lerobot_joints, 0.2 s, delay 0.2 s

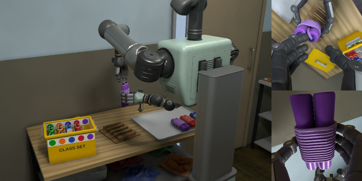R joints 37 30 -86 91 45 -16 -47, 653 -2 285, 90 43 -1, -43 90 0, 67, tips 0 -44 145, 23 42 147, 0 41 147, -23 41 147. L joints 111 5 -117 65 -71 29 96, 646 30 406, 3 -7 -100, -56 82 -7, 34, tips 0 26 145, 23 -24 147, 0 -25 147, -23 -25 147. Torso joints 929. Base. Camera -846 928 963, 78 -53 -35, -56 -83 -1
{"right_j1.pos": 36.9, "right_j2.pos": 29.6, "right_j3.pos": -86.4, "right_j4.pos": 91.4, "right_j5.pos": 45.0, "right_j6.pos": -16.2, "right_j7.pos": -47.2, "right_grip.pos": 53, "right_thumb_x.pos": 0.0, "right_thumb_y.pos": -43.6, "right_thumb_z.pos": 144.8, "right_index_x.pos": 23.0, "right_index_y.pos": 41.5, "right_index_z.pos": 146.7, "right_middle_x.pos": 0.0, "right_middle_y.pos": 41.4, "right_middle_z.pos": 146.7, "right_ring_x.pos": -23.0, "right_ring_y.pos": 41.3, "right_ring_z.pos": 146.6, "left_j1.pos": 110.8, "left_j2.pos": 4.6, "left_j3.pos": -116.7, "left_j4.pos": 65.3, "left_j5.pos": -70.9, "left_j6.pos": 29.2, "left_j7.pos": 96.1, "left_grip.pos": 27, "left_thumb_x.pos": 0.0, "left_thumb_y.pos": 26.4, "left_thumb_z.pos": 144.6, "left_index_x.pos": 23.0, "left_index_y.pos": -24.3, "left_index_z.pos": 146.7, "left_middle_x.pos": 0.0, "left_middle_y.pos": -24.8, "left_middle_z.pos": 146.6, "left_ring_x.pos": -23.0, "left_ring_y.pos": -24.8, "left_ring_z.pos": 146.7, "t1.pos": 929.5, "forward.pos": 0.0, "left.pos": 0.0, "turn_left.pos": 0.0}

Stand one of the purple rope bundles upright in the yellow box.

{"right_j1.pos": 36.8, "right_j2.pos": 29.7, "right_j3.pos": -86.5, "right_j4.pos": 91.6, "right_j5.pos": 45.1, "right_j6.pos": -16.3, "right_j7.pos": -47.4, "right_grip.pos": 42, "right_thumb_x.pos": 0.0, "right_thumb_y.pos": -12.2, "right_thumb_z.pos": 138.0, "right_index_x.pos": 23.0, "right_index_y.pos": 22.7, "right_index_z.pos": 143.8, "right_middle_x.pos": 0.0, "right_middle_y.pos": 22.6, "right_middle_z.pos": 143.8, "right_ring_x.pos": -23.0, "right_ring_y.pos": 21.5, "right_ring_z.pos": 143.7, "left_j1.pos": 110.9, "left_j2.pos": 4.8, "left_j3.pos": -116.6, "left_j4.pos": 65.6, "left_j5.pos": -70.9, "left_j6.pos": 29.1, "left_j7.pos": 96.2, "left_grip.pos": 27, "left_thumb_x.pos": 0.0, "left_thumb_y.pos": 26.6, "left_thumb_z.pos": 144.5, "left_index_x.pos": 23.0, "left_index_y.pos": -24.4, "left_index_z.pos": 146.6, "left_middle_x.pos": 0.0, "left_middle_y.pos": -24.4, "left_middle_z.pos": 146.5, "left_ring_x.pos": -23.0, "left_ring_y.pos": -24.9, "left_ring_z.pos": 146.7, "t1.pos": 929.6, "forward.pos": -0.9, "left.pos": -0.4, "turn_left.pos": 0.0}
